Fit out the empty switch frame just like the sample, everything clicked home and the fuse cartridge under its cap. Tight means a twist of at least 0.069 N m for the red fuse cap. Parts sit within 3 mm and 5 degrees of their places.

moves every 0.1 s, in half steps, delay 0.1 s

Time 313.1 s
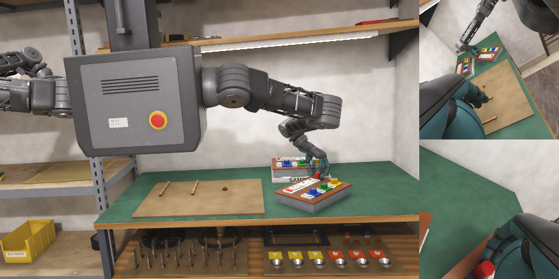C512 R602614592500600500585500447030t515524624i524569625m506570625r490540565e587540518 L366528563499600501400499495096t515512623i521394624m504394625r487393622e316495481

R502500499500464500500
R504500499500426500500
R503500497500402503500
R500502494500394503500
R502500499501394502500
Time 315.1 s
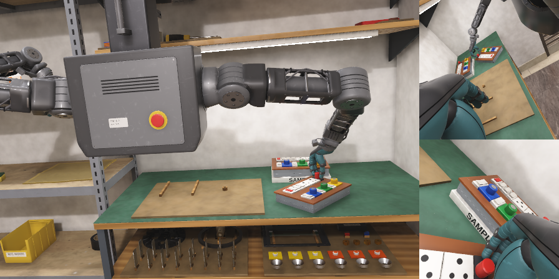C512 R603614591500600499475501597030t515524624i524569625m506570625r490540566e596522492 L366528563499600501400499495096t515512623i521394624m504394625r487393622e316495481

R498498504501426502500
R500500503501412502500
R500500503501400502500
R500500503500394500500e463546605
R497500503499392498500
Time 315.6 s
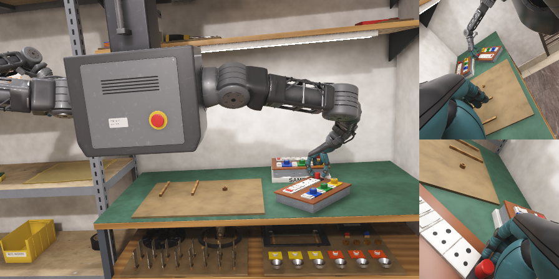C512 R603614592500600500412500548030t515524624i524569625m506570625r490540566e591536511 L366528563499600501400499495096t515512623i521394624m504394625r487393622e316495481

R498500504499392498500
R498500501497406500500
R500498500497444500500
Re487492524
R505500496
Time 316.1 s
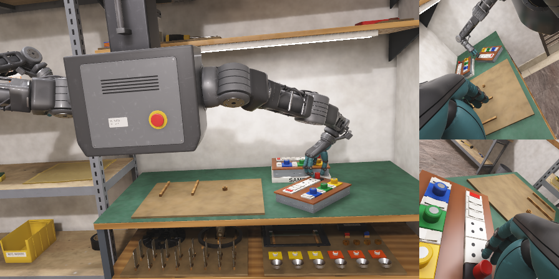C512 R602614593499600501403499477030t515524624i524569625m506570625r490540566e580539532 L366528564499600501400499495096t515512623i521394624m504394625r487393622e316495481

Rt500509500i500493500m500492500
Rt501505499i500499500m500498499
Rt500501500m500499500
Rt500504500i500496500m500495500
Rt500503500i500496500m500496500
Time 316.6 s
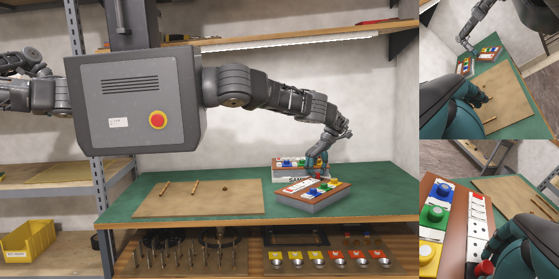C512 R603614592500600500403500476023t515529624i524567625m506567625r490540566e580538532 L366528563499600501400499495096t515512623i521394624m504394625r487393622e316495481

Rt500504500m500495500
Rt500504498m500498499
Rt502518494i499492498m499492497r500500498
Rt503530487i498485495m499486493r500500497
Rt504532485i497483493m499485492
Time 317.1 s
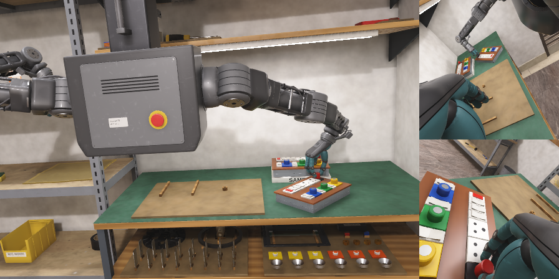C512 R603614592500600500403500476012t515535623i524563625m506560624r490540564e580538532 L366528563499600501400499495096t515512623i521394624m504394625r487393622e316495481

R500500500500512500500t505532485i497482493m499485492r500500497
R500502500502552499500r500500497
R502504499502592499500m500485493
R502502496502610499500t504531485m501489495r500500497
R500504497500612500500t504529486e550460383
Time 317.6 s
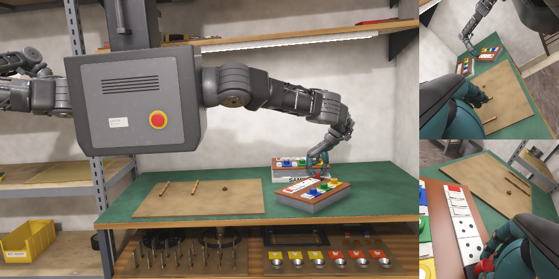C512 R603614592501600500402501521010t515535623i525563625m505558623r490540560e587537521 L366528563499600501400499495096t515512623i521394624m504394625r487393622e316495481

R499504496500612500500t503528487i496483494m500490496r500501497
R498504494500606500500t503527488i496484494m500491496
R496504495500588500500t503526488m500492496
R497504497500572500500t502525489i497484494r500501499
R497504497500564500500t502525490m500493497
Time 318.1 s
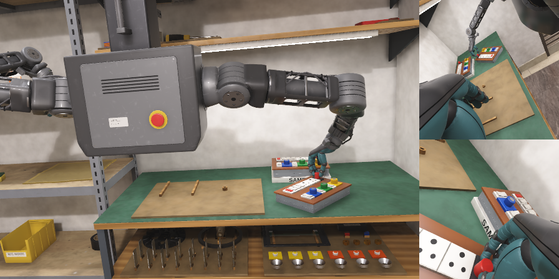C512 R603614592500600499455501589010t516535623i524564625m505557623r490541557e596525496 L366528563499600501400499495096t515512623i521394624m504394625r487393622e316495481

R497504497500558500500r500501499
R497504497500550500500t502524490r500501499
R497504497500544500500i498485495
R497504500500544500500
R497504500500544500500
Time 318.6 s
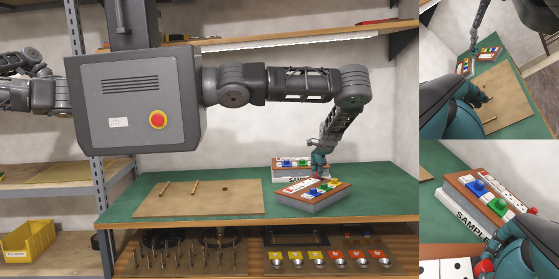C512 R603614591500600500505500600010t515535623i524563625m505557623r490543556e597519490 L366528563499600501400499495096t515512623i521394624m504394625r487393622e316495481

R497504500499546498500
R497504500497550500500
R497504500500554500500
R497504500500554500500
R497504500500566500500t503523491m501494498
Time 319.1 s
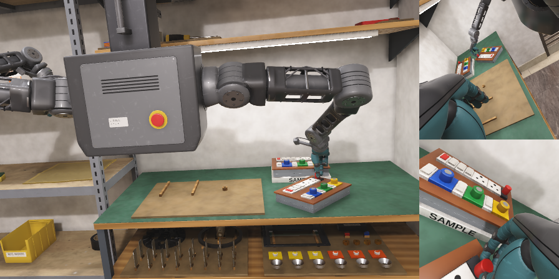C512 R603614591500600500544500590010t514535623i525563625m505558624r490543555e597520490 L366528563499600501400499495096t515512623i521394624m504394625r487393622e316495481

R497504503499588498500
R497504503500606497500e490544550
R497502503500610497500
R498502504502610499500t503523491
R498502504500612500500t504522491m500494498
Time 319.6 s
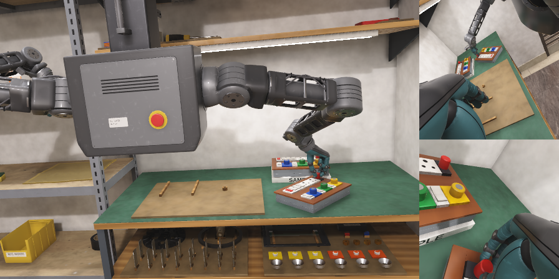C512 R602614591500600500596500526010t513535624i525562625m506558624r490543555e595528500 L366528563499600501400499495096t515512623i521394624m504394625r487393622e316495481

R498502504499588498500i497488496m500494498
R498502501499546498500t508521492
Rt510520493m500492497
Rt511519493i497489496
hold
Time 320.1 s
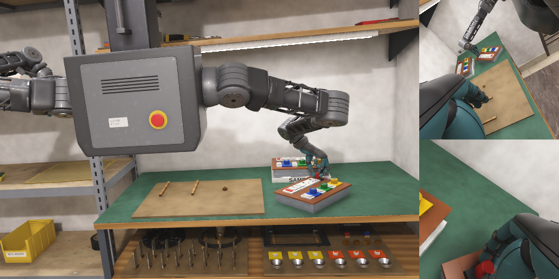C512 R602614591500600500597500477010t510535623i525561625m506560625r490543555e590537511 L366528563499600501400499495096t515512623i521394624m504394625r487393622e316495481

Rt505510497i498495498m500496498
R503504500t499500500i500499500m500500501
Rt500498500i500502500m500502500
R500502500t500497500i500505500m500505500
R499490498t503492500i500509500m500509500r500499503
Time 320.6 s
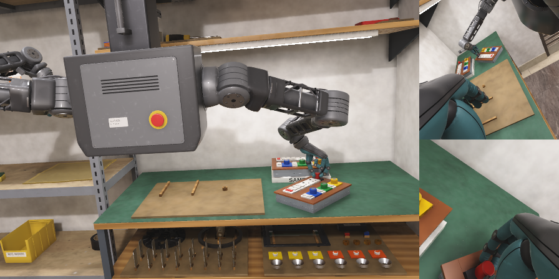C512 R602614591500600500597500477014t509532623i525562625m506561625r490543555e590537511 L366528563499600501400499495096t515512623i521394624m504394625r487393622e316495481

R500468500500498500500t505490500i499508500r500498506
R498458494500490500500t505493501i499503501r500497507
R494468481500478500500r500498506
R488486471500468500500t502505501i500496500m501495500r500500505
R486496468500464500500i500494500m501495500
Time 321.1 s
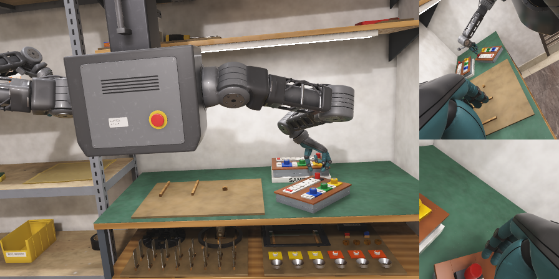C512 R601607588500600500600500491029t514524624i524569626m506569625r490540564e593532505 L366528563499600501400499495096t515512623i521394624m504394625r487393622e316495481

R486500468500462500500t501506500i500494500m500495500
R486502468498462501500t500501500i500499500m500499500r500500501
R487502466500464503500t501510498i499496499m500495499r500500499
R487502469501464502500t500502500i500498500m500498500r500499500
R487502469500462500500t501508498i499494499m500496499r500500499
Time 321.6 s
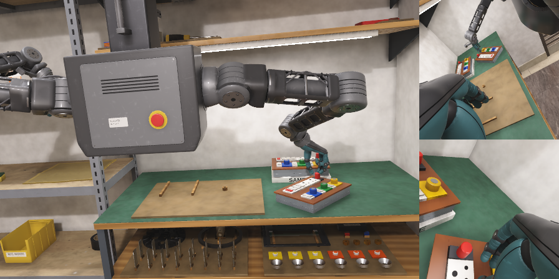C512 R597607580500600500598500521015t515533624i523563625m506562625r490541565e596524495 L366528563499600501400499495096t515512623i521394624m504394625r487393622e316495481

R486502468500462500500t500497500i500501500m500501500r500500501
R486502468501464502500t500497500i500501500
R487502466500464503500m500502501
R488510471498464501500t499498501
R489524475500468500500
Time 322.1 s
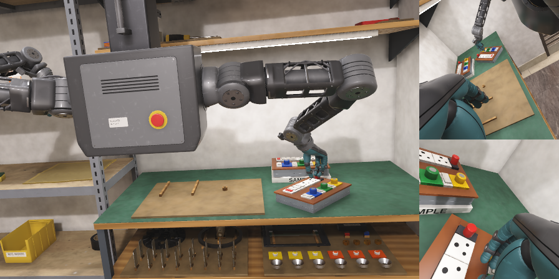C512 R593608572500600500585500553016t515531624i523562625m506563625r490540566e597513485 L366528563499600501400499495096t515512623i521394624m504394625r487393622e316495481

R492536481500478500500
R495542488500490500500
R497534497
R500518500
R501504502
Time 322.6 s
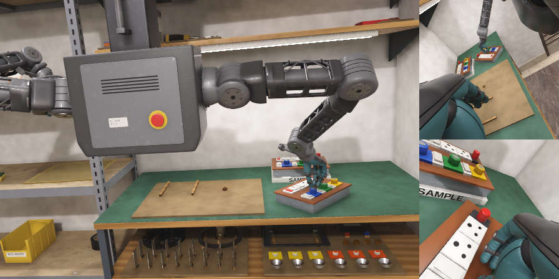C512 R591617569500600500577500564017t515531624i523562625m506563625r490540566e597513484 L366528563499600501400499495096t515512623i521394624m504394625r487393622e316495481

hold
hold
R497506500
R494514500
R493522495
R491532489t502501500
